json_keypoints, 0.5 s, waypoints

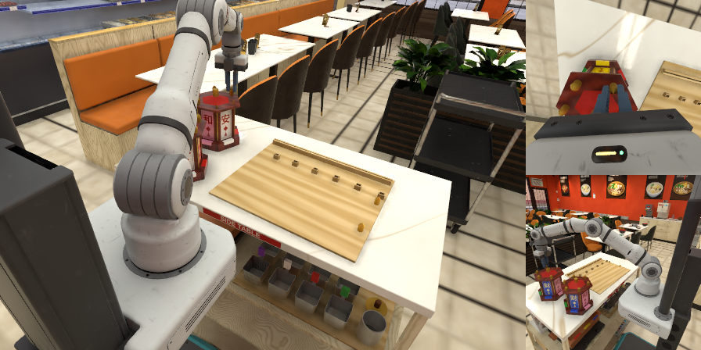R 718 266 1096, 0 0 -100, 28 -96 0, 14. Base. Camera -255 -366 1528, 73 36 -58, 48 -88 6
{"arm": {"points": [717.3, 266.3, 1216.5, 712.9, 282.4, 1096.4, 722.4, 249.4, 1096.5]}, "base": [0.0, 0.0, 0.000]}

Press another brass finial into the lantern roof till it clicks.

{"arm": {"points": [717.3, 266.3, 1195.0, 713.8, 278.9, 1074.9, 721.4, 252.9, 1075.0]}, "base": [-0.1, 0.0, 0.000]}
